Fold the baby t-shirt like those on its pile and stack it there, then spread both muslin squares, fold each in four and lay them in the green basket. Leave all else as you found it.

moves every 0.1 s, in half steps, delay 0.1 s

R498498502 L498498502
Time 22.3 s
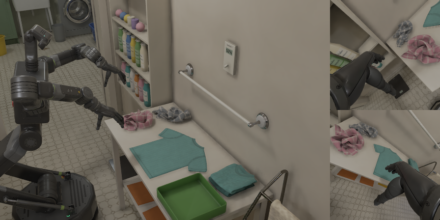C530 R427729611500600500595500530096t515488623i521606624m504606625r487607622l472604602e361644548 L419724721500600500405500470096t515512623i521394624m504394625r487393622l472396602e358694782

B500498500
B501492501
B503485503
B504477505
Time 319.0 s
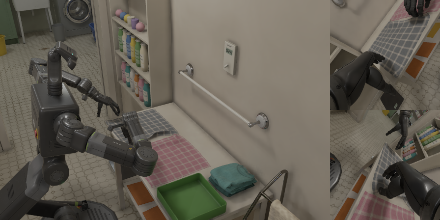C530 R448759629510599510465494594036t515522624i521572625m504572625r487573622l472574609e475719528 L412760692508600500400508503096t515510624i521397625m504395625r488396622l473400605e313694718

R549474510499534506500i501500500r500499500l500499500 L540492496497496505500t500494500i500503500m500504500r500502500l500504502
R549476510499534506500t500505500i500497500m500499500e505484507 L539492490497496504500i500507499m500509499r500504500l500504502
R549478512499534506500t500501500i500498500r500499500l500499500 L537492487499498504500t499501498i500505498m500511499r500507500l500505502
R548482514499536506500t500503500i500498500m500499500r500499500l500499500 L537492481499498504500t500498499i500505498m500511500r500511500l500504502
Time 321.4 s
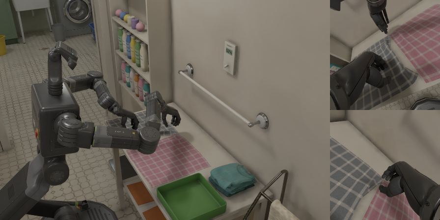C530 R502755652500600500584500554024t515528624i521566625m504567625r488568622l472570609e477716560 L448758643508599486411500454027t515474624i521433625m504432625r488431622l472429609e393715712

R506518511500522500500 L502512443498482500500t499500500i500501500m499500500
R503510507500514500500 L500506461t500497500i500502500m500502500
R500502502 L499500485500496500500t500503501i500498501m500499501
R498498500 L498498498
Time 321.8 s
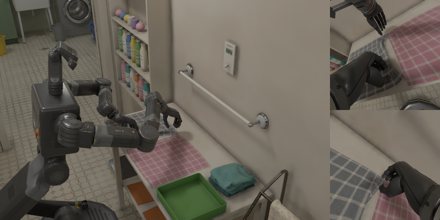C530 R504758655500600500591500541024t515527624i521567625m504566625r488567621l472569609e475717565 L449761633510599486417500444023t515472624i521434625m504433625r488432622l472430609e404720701

Lm500499500
hold
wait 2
L498498502
hold
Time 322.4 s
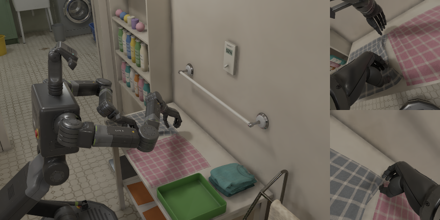C530 R504758655500600500591500541024t515527624i521567625m504566625r488567621l472569609e475717565 L449761633509599486417500444026t515473624i521433626m504433625r488432622l472430609e404721701

hold
hold
R500508498495504495500 L501508494504494501500
R502520498491506492500 L502514488508488500500r500501500
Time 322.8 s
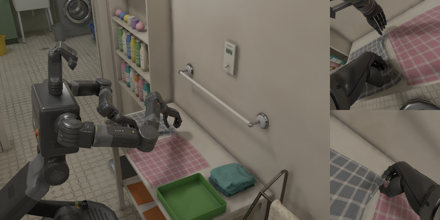C530 R504758655500600500591500540024t515527624i521567625m504566625r488567621l472569609e475717565 L449761633509599486418500443026t515473624i521433626m504433625r488432622l472430609e404721701

R504526499488508491500 L501518484510484502500e532504462
R504526499488508491500 L503516484510482502500e534496462
R504524499488508491500 L503516484508484500500e532494462
R503524496489508492500 L503516486508486500500e528498465
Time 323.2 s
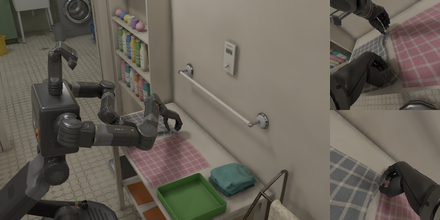C530 R505764655506599491593498535024t515527624i521567625m504566625r488567621l472569609e473718570 L450765630509599494425503434026t515474624i521433626m504433625r488433622l472430609e410721694

R500518498493506494500 L502514492506490501500e519494477
R498512500 L499510496e512488490
R498508500 L498508498e506486499
R500506500t500502500i500498500m500499500r500498500l501498500 L498508500t500498500i500503500m500503500r499502500l500503500e504486501
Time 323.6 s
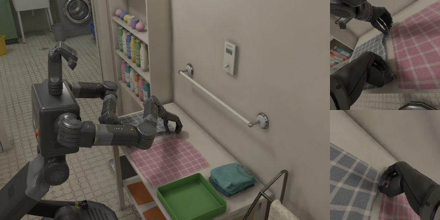C530 R506768654509599487595496532024t515527624i521567625m504566625r488567621l472569609e472719573 L450768629509600498428505430026t515474624i521433626m504433625r488433622l472430609e414720689

R498502500t500503500r500494500l501494500 L500506500t500494499i500504499m500501500r499506500l500507500
R496502497t501510498i500495499m500497500 L502506502t501487497i500507498m500503499
R495502497t502519494i499490497m500495498r500496500l500495500 L503504505t502479493i500511497m500505498r500504500
R496500497t503526490i499486495m500492497r500497500 L503502505t503476491i499512496m500506498
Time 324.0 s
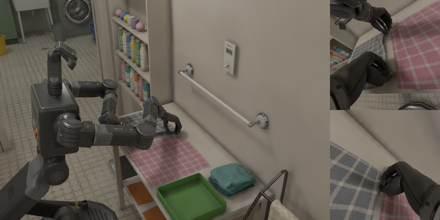C530 R505769654509599487594496533015t515533623i521563625m504564625r488561622l473564609e472720573 L451769629509600497428505430013t515465623i521439624m504436624r487438622l472436609e414718690

R495498497t502517493i500490497m500494498l500498500 L501502504t502481492i499511497m500506499r500502500l501502500
R495496497t500503499i500497499m500498500r500498500l500498500 L500500502i500508497m500505499r500503500l501503500
R494496499t500500501i500498500m500500501r500498500l500498500 L500500502t502489495i500510497m500504499r500503500l500503500
R494498499t500501501i500497500m500499501r500498500l500498500 L502500502t499514506i500496502m500497502
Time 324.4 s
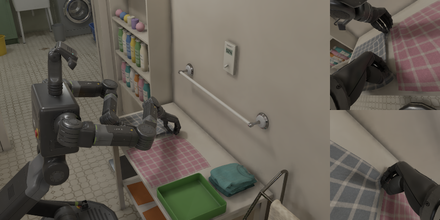C530 R505769654509599487594496533000t516544620i521558623m504559624r488559622l473561609e472720572 L451769630509600497428505430000t516451618i521444623m504442623r487441622l473439609e414718690

R494498499t500503500i500496500m500498500r500498500l500498500 L502500502t499512506i500499502m500500503l500502500
R495498497t500505499i500495499m500497500r500498500l500498500 L502500502t499507505i500500502r500504500l500504500
R495498497i499494498m500497499r500497500l500497500 L504500503t500500502i500502501m500502502r500506500l500505500e502490502
Rt500506498m500497499 L502502502t500498501i500503500m500503501r500506500l500505500e504486503
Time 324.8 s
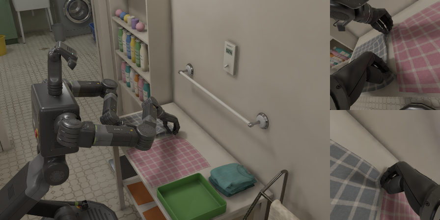C530 R504769653509599487594496533000t516543621i521558625m504558625r488556622l472558609e472720572 L452769630510600497428505430001t515460624i521445625m504444624r487444622l472443609e414718691

R496500499i500493498m500497499r500498500l500498500 L502504502t500496500i500505500m500504500r500506500l500505500e504490503
Rt501507497 Lt500495500m500504500r500505500l500506500
Rt501509497i500492498m500496499 Lt500495500i500505500m500504501
Rt501512495i499490496r500499500 Lt500494499i500506498m500504500
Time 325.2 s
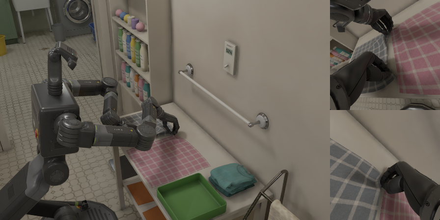C530 R503769653509599487595496532000t516543622i521558625m504557624r488554622l472556609e472721572 L452768631510600497428505431000t515458625i521448626m504448625r487452622l472450610e415715691

R498500500t501515494i499488496m501495498l500499500 Lm500505500
Rt502518492i499486495m501494498r500499500 Lt501486495i499508497m500502498
Rt502521490i499485494m501493497 Lt503474490i498513495m500505497
Rt502522489i499483494m500492497r500499500l500499500 Lt505464483i498518492m501507496
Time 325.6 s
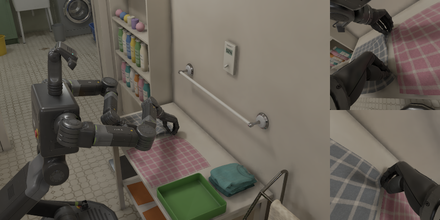C530 R503769653509599487595496532000t516543622i521558625m504556625r488553622l472555609e472721572 L453768631510600497428505430000t514458625i521451625m504452624r487453622l472451609e415715691

Ri499483493r500499500
Rt502523488r500499500l500499500 Li499519491
R500496500i499482493m501492496r500499500l500499500 L498498500t505468484
R500488500r500499500 L496492499
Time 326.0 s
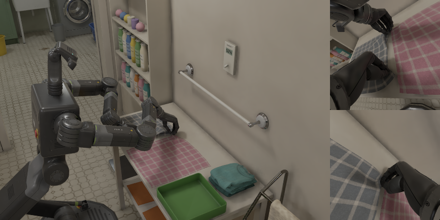C530 R503769653509599487595496532000t516543622i521558625m504555625r488552622l472554609e472720572 L452768631509600497428505430000t514454625i521449626m505452624r487453622l472451609e415715691

R500482500 L496484497
R498478500t502518492i499485494m500494497r500499500l500499500e504484501 L496480497
R498472498502496500500t501510496i499489496m499496498 L495474495500508500500e504472503
R500466498504492503500t500508498i500491497m499497499 L492468490500516502500t504469484e506450509
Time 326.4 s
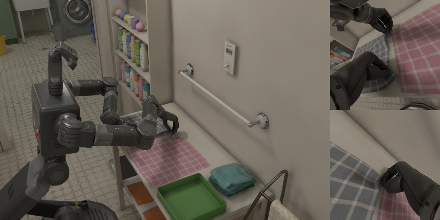C530 R503765653509599487594496533000t516544622i521558626m505555625r488551622l472553609e472719572 L452766630509600497428505431000t514454624i522449626m505452625r487453622l472451609e415715691

R502464498505488505500m500497499 L490464490498520502500e503448513
R502462498505486505500 L490462490497522504500
R501462496505488505500t501509497i499490497r500499500 L492462490497522504500
R501462496505488505500m500496499l500499500 L492462488498522502500t501502499i499502499m499498500r500497500l501496500
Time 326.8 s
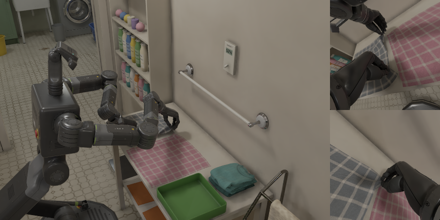C530 R504758653506599491591498541000t516544623i522557626m504555625r488550622l472552609e475716569 L450759628507600495419503442000t514454624i522449626m505452625r487453622l472451609e416705693

R500464498503488505500m500496498 L492464488500522502500t501502499
R500462498503488505500t501510496m500496498r500499500 L492464490499522504500t500498498i500503499m499499500l500497500
R500474498504492503500 L493474494t501490496i500506498m499501500
L496488497498506500500t500496499i500503499m499499501
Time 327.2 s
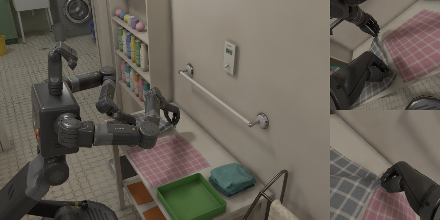C530 R504751653504600494588500548000t515543623i522557626m504554625r488549622l472551609e476713565 L449751626504600493411500455000t515457624i522448626m504451624r487450622l472447609e414700697

R498498500 Lt500497499
L498500500500500500500t500498499i500502499
hold
hold
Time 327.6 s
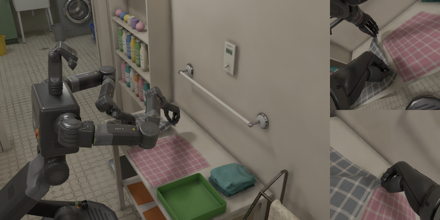C530 R504751653503600494587500548000t515543623i522557626m504554625r488549622l472551609e477713565 L448751626504600493410500456000t514457624i522448626m503450625r487450622l472447609e414700697

Lt500497499
Lm501500500
hold
R498498500
Lm500501500
hold
R498498500
hold
R496500499 L500502498503500496500r500499500
R496506497500498500500 L506514499508500489500t500501500i499499500m500497500r500497500l500497500
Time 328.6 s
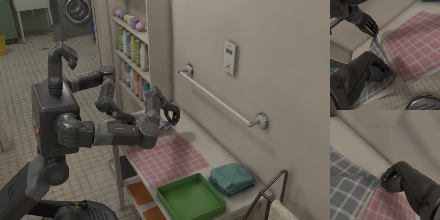C530 R504751653503600494588500548000t515543623i522557626m504554625r488549622l472551609e476713565 L449751626505600493410501456000t514457624i522448626m504451625r487449622l472447609e414700696

R496512497 L512524500513500484500t500504500i500496500m500495500r500495500l500495500
R497514495500496500500 L514530501516500483500t500511500i500492500m500494499r501493499l500493500e515510475
R497512495 L515530499516498481500t500505500i500496500m500495500r500496500l500496500e518508473
R497512495500498500500 L513530499517498479500t500508500i499493500m500492500r500493500l500493500e518512471
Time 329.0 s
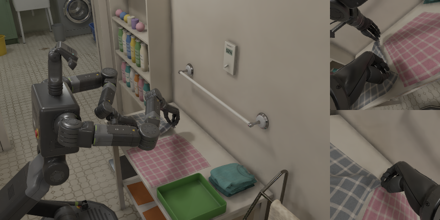C530 R504754653504600494586500550000t515543623i522557626m504554625r488549622l472551609e476714564 L452757627517599504412516456006t514465624i522442626m504445624r488443621l472441609e417702692

R496514497500498500500 L513530499514500480500t500504500i499496500m500494501r500495500l500495500e516516471
R496514497500496500500 L512532500514500480500t501508501i500492500m500491501r500491500l500492500e516518471
R496514497 L512528502513498484500i500494500l500494500
R496514497500496500500 L506520499508498489500
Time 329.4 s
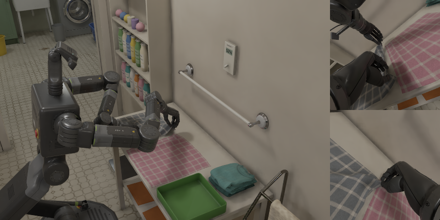C530 R503757652503600494585500552000t515543623i522557626m504554625r488549622l472551609e476716563 L456764627529595514415532458022t515472625i521434626m504435626r487434622l472432609e421705686

R496510497 L500514500503500496500
R496504497 L498512500
L496510501
L488504498
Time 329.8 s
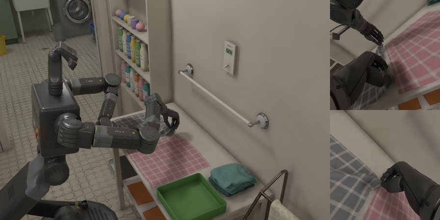C530 R503759652504600494585500553000t515543623i522557626m504554625r488549622l472551609e476717562 L456767627531594515416534459025t515473625i521433626m504433626r487433622l472431609e421707685

L483500494
L481500492t500501500
L481500492
L481500494
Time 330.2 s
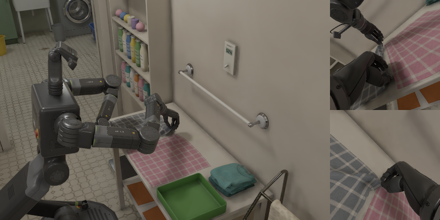C530 R503759652503600494585500553000t515543623i522557626m504554625r488549622l472551609e476717562 L453767626531594515416534459023t515472624i521433626m504433626r487433622l472431609e421709684

L481498494t499503500
L481498494
L481498494e504502491
L481500494e504500491
